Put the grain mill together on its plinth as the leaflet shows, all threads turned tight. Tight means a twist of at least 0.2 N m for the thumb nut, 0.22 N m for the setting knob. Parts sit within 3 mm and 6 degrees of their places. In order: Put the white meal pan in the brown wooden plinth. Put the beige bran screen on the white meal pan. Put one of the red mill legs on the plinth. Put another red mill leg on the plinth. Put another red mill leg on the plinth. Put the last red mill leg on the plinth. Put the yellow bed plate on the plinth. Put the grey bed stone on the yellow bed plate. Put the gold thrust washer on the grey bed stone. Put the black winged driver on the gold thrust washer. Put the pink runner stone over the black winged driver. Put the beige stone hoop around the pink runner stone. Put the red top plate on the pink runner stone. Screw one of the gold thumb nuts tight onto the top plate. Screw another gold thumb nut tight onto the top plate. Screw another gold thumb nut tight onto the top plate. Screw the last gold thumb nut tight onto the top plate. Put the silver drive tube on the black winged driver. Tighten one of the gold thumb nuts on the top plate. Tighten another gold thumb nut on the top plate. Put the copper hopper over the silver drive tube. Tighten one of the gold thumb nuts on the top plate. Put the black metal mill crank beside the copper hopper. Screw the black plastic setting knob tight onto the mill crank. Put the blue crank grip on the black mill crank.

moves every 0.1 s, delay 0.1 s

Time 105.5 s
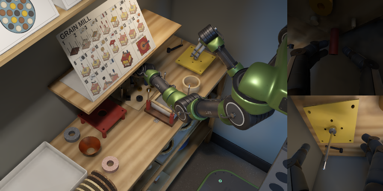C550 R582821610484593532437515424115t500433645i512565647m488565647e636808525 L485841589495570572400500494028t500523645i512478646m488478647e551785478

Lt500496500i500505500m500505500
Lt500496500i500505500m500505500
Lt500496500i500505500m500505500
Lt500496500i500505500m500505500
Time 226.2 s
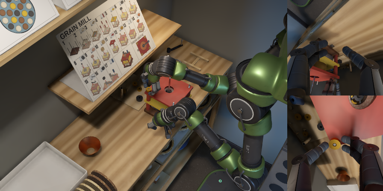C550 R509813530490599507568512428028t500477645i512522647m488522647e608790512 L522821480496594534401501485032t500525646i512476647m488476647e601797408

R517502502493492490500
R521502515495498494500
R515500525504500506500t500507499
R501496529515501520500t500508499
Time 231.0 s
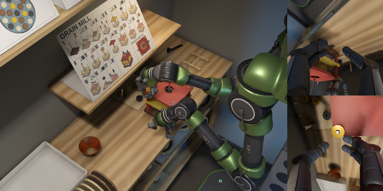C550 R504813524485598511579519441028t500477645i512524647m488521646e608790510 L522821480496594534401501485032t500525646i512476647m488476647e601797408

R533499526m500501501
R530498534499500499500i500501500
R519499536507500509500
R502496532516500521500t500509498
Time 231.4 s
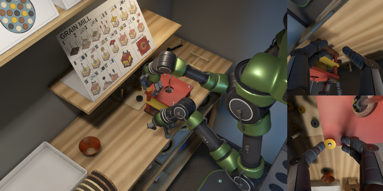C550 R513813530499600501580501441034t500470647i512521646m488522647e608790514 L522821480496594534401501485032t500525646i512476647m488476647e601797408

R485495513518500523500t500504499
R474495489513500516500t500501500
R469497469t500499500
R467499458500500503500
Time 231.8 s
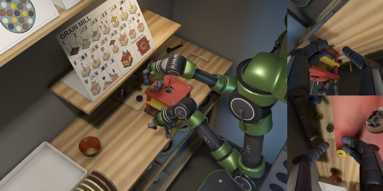C550 R511812537479596517577527443028t500478645i512522646m488525647e617794513 L522820480496594534401501485032t500525646i512476647m488476647e601797408

R479503462493501492500m500488498
R498505470484501481500
R518505491483500477500i500491499m500498499
R529502510487500483500i500497500
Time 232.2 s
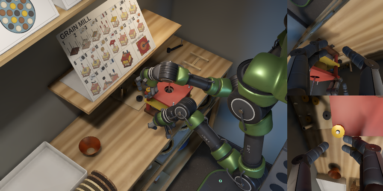C550 R505814523489599508579514441028t500477645i512523646m488521646e606789511 L522821480496594534401501485032t500525646i512476647m488476647e601797408

R527499517i500499500
R518498513
Ri500501500
Rt500509498
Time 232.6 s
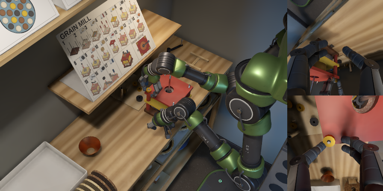C550 R511814527499600500580501441034t500470647i512521646m488521646e607789513 L522821480496594534401501485032t500525646i512476647m488476647e601797408

Rt500511498
Rt500513498
Rt500515497
R505500501t500516497
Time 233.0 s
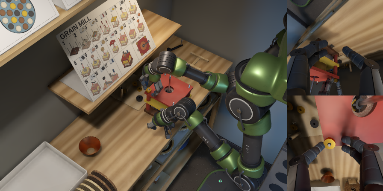C550 R511813528499600500580501440036t500469647i512522646m488521646e607789514 L522821480496594534401501485032t500525646i512476647m488476647e601797408

R512500510500500500500t500517496
R518500521502500502500t500518496
R512499528509500512500t500519495
R498495528517500523500t500516495
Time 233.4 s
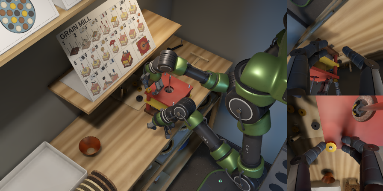C550 R513814531499600501580501440030t500474646i512522646m488521646e609790515 L522821480496594534401501485032t500525646i512476647m488476647e601797408

R482495509517500523500t500501499
R473496485t500492502
R468498466t500490503
R467499457500500501500t500492503
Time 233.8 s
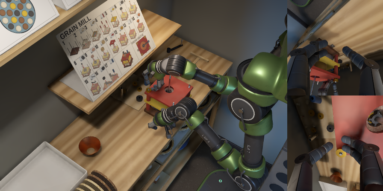C550 R510812535477596517577528443026t500483644i512522646m488530647e616793512 L523820480496594534401501485032t500525646i512476647m488476647e601797408

R483503464492501490500m500489499
R502505472483501479500i500490499
R521505494483500478500t500499500m500498500
R529501512488500485500i500498500
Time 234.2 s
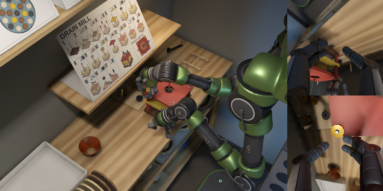C550 R504813524486599510579517441028t500477646i512524647m488521646e608789511 L522821480496594534401501485032t500525646i512476647m488476647e601797408

R525498517m500501500
R516498512498500498500
Rt500503499
Rt500507498
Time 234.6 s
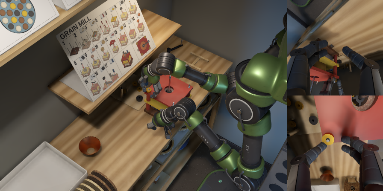C550 R510814525498600499581501441033t500472647i512521647m488521646e607789513 L521821479496594534401501485032t500525646i512476647m488476647e601797407

Rt500508498
Rt500509498
R505500509t500510498
R499501509t500513497
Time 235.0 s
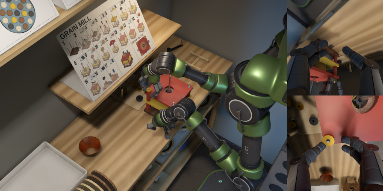C550 R511813527499600500581501442034t500470647i512521647m488522646e607789514 L521821479496594534401501485032t500525646i512476647m488476647e601797407

R495501508501494500500t500514497
R497501506501479503500t500514497
R500500504501471505500t500502499i500495500m500495500
R502499502500477504500t500497500
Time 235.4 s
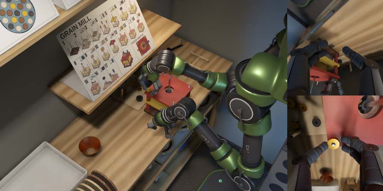C550 R510814529499600500585501448026t500478645i512521647m488522646e606789515 L522821480496594534401501485032t500525646i512476647m488476647e601797408

Ri500495500m500495500
Ri500495500m500495500
Ri500495500m500495500
Rt500499500i500495500m500495500
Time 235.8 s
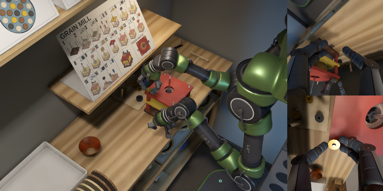C550 R510814530495600499594504466024t500475645i512516647m488516647e609790516 L522821480496594534401501485032t500525646i512476647m488476647e601797408

Ri500500499m500495500
Ri500500499m500495500
Rt500507498i500493497m500495498
Rt500518494i500484494m500487494
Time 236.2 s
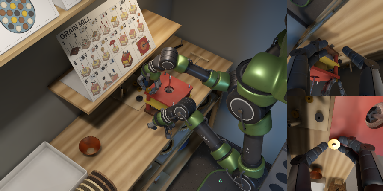C550 R510814530496600499594504466021t500476645i512515647m488512647e609790516 L522821480496594534401501485032t500525646i512476647m488476647e601797408

Rt500528488i500476490m500479489
R500499500t500529485i500473487m500476487
Rt500529485i500473487
Rt500528486
Rm500476487
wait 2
R500499500500508501500
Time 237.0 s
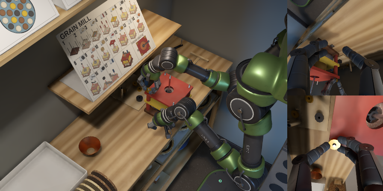C550 R510814530496600499594504466014t500480643i512513646m488511646e609790516 L522821480496594534401501485032t500525646i512476647m488476647e601797408

R500499499500516501500
R500499499501522501500
R500499499501525500500
R500499499501525500500
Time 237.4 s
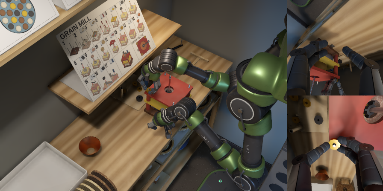C550 R510814530495600500587504451015t500480644i512513646m488511646e608790515 L522821480496594534401501485032t500525646i512476647m488476647e601797408

R500499499500526500500
R500499500500526501500
R500499500500526500500
R501499500500526500500
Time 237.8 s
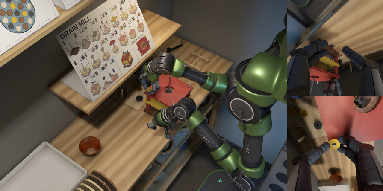C550 R509814529496600502567504426015t500480644i512514646m488510646e605788513 L522821480496594534401501485032t500525646i512476647m488476647e601797408

R501499500501525500500
R502499501501520500500i500471485m500483491
R503499501501515500500
R503499501500511500500m500486493
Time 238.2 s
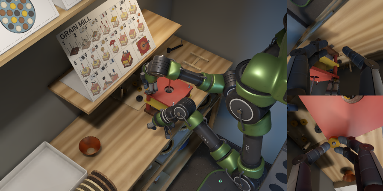C550 R509814529496600503548504413012t500481643i512514647m488505644e601786512 L522821480496594534401501485032t500525646i512476647m488476647e601797408

R503499501500510500500
R503499501500509500500
R503499501500509500500
R504499501500509500500
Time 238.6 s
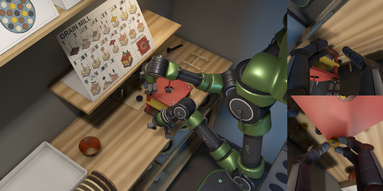C550 R508814529497600503541505409012t500481643i512514647m488505644e600785512 L522821480496594534401501485032t500525646i512476647m488476647e601797408

R504499501500510500500
R504500501500510500500i500470484m500487493
R504500501500510500500
R504501501500510499500
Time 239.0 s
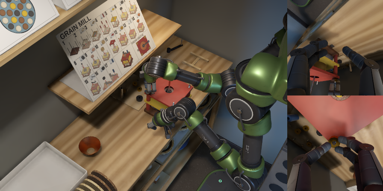C550 R508813529496600504532505405007t500485641i512514647m488505644e599785511 L522821480496594534401501485032t500525646i512476647m488476647e601797408

R503502501499510499500t500522489i500473486m500482490
R503502501499514499500
R503502501499519499500
R504502501499519499500
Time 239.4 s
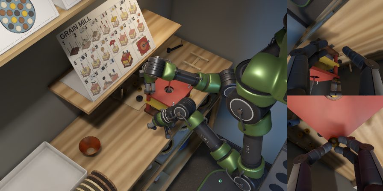C550 R508813529496600504520505402007t500485641i512514647m488505644e597783511 L522821480496594534401501485032t500525646i512476647m488476647e601797408

R504502501500515498500
R504502501499512499500
R504502500499510499500
R504503501499510499500
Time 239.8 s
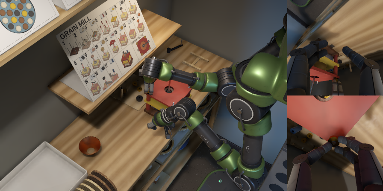C550 R508813529497600505505505400008t500485641i512514647m488505644e594781511 L522821480496594534401501485032t500525646i512476647m488476647e601797408

R504503501499509499500
R504503501499507498500
hold
hold
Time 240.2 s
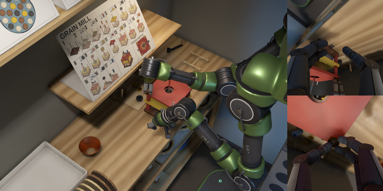C550 R508813529498600505496505400008t500485641i512514647m488505644e592780511 L522821480496594534401501485032t500525646i512476647m488476647e601797408

R504503500499502499500
hold
hold
R502499500500500500500
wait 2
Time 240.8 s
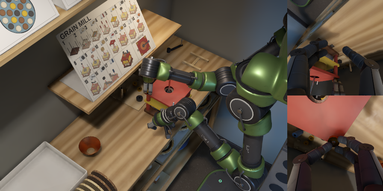C550 R508813529498600505496505400008t500485641i512514647m488505644e592780511 L522821480496594534401501485032t500525646i512476647m488476647e601797408

hold
Rt500521490i500474488m500484491
Rt500512496i500486493m500495496
Rt500498502i500502498m500511501
Rt500491504i500509500m500518503
R502500501t500489504i500510500m500520503
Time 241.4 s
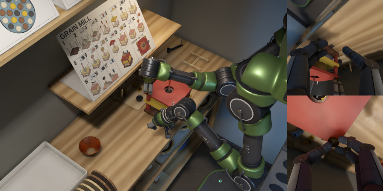C550 R508813529498600506496506400010t500485642i512516646m488509644e593780511 L522821480496594534401501485032t500525646i512476647m488476647e601797408

Rt500487504i500509501m500512502
Rt500489502i500504500m500505500
Rt500496500i500501500m500501500
Rt500502500
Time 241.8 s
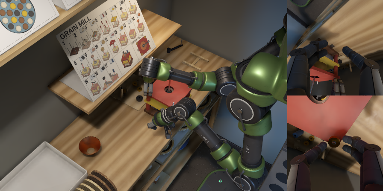C550 R508813530498600505496505400035t500472646i512524647m488524647e592780511 L522821480496594534401501485032t500525646i512476647m488476647e601797408

hold
Rt500503500
hold
R502495500501501502500 L497500505501502501500
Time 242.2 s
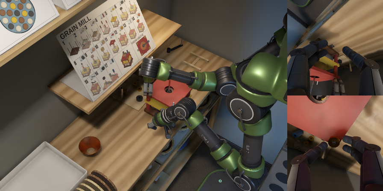C550 R508813529498600505496505400032t500475646i512524647m488524647e592780511 L522821480496594534401501485032t500525646i512476647m488476647e601797408

R506485501504502507500 L487501517504506502500
R513475507505505513500 L475503531507510504500
R523470521504510516500 L464504543510514505500
R531472537502514517500 L458505550512516505500
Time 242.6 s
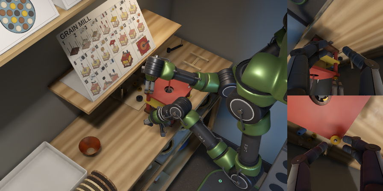C550 R510808531489599509492508401032t500475646i512524647m488524647e595782510 L517821486496592539400499493032t500525646i512476647m488476647e598798411

R535480551500516515500 L456505554514517505500
R536489557499514511500 L455505556514517504500
R538496559498510507500 L456506556514516504500
R540501557498504503500 L457506557513516503500
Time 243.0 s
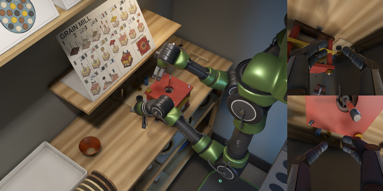C550 R521801547475596512474505404032t500475646i512524647m488524647e605788515 L502824504501585552401494512032t500525646i512476647m488476647e587800421

R544505555499498501500 L460507559513516503500
R547509551499492499500 L465507562511515502500
R549513549499487497500 L473508565509514503500
R550516547499484496500 L484510567505511504500
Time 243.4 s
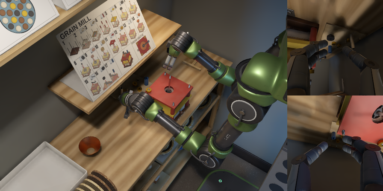C550 R535803565473596509477503403032t500475646i512524647m488524647e616793521 L488826525510578562405489529032t500525646i512476647m488476647e571798433

R551519545500481495500 L501514567500508506500
R551521544501479495500 L516518565494504507500
R551523543501478494500 L529524562487502509500
R550523542502477494500 L533528556480501510500
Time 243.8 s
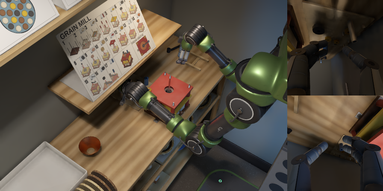C550 R554811583479598502503503400032t500475646i512524647m488524647e632797523 L489833549510581558409484538032t500525646i512476647m488476647e560793448

R549524540502477494500 L531532547472501510500
R545522536503478495500 L523530536469501508500
R537519529503482496500 L514523524471500505500
R526513521502487497500 L506515514478500503500
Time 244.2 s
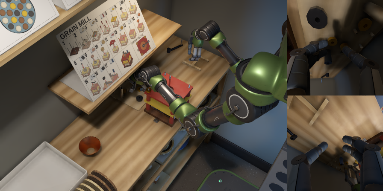C550 R568818594484599500526504403032t500475646i512524647m488524647e638798523 L497843562503594533411488543032t500525646i512476647m488476647e559788461

R515507510
R506502503501497499500
hold
L501499498
